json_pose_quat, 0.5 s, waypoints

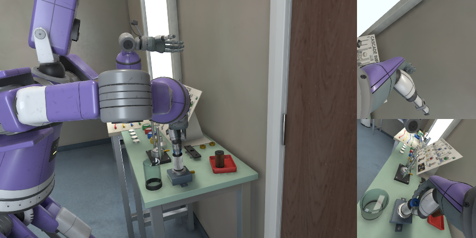R 441 56 118, 1 -1 -100, 4 100 -1, 19, tips 15 30 123, 24 64 125, 6 64 124, -10 42 56. L 483 400 498, 94 -33 3, -32 -90 28, 96, tips 15 12 123, 21 -106 124, 4 -106 125, -13 -107 122. Base. Camera 442 -757 473, 1 96 -28, 100 -4 -8
{"right": {"position": [0.441, 0.056, 0.118], "rotation": [0.004, 0.020, 1.000, -0.004], "gripper": 0.019, "thumb": [0.015, 0.030, 0.123], "index": [0.024, 0.064, 0.125], "middle": [0.006, 0.064, 0.124], "ring": [-0.010, 0.042, 0.056]}, "left": {"position": [0.483, 0.400, 0.498], "rotation": [0.218, 0.695, -0.017, 0.685], "gripper": 0.096, "thumb": [0.015, 0.012, 0.123], "index": [0.021, -0.106, 0.124], "middle": [0.004, -0.106, 0.125], "ring": [-0.013, -0.107, 0.122]}, "base": [0.000, 0.000, 0.000]}

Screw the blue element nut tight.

{"right": {"position": [0.441, 0.057, 0.118], "rotation": [0.000, 0.369, 0.930, -0.002], "gripper": 0.004, "thumb": [0.018, 0.056, 0.113], "index": [0.022, 0.053, 0.121], "middle": [0.005, 0.053, 0.120], "ring": [-0.010, 0.042, 0.057]}}
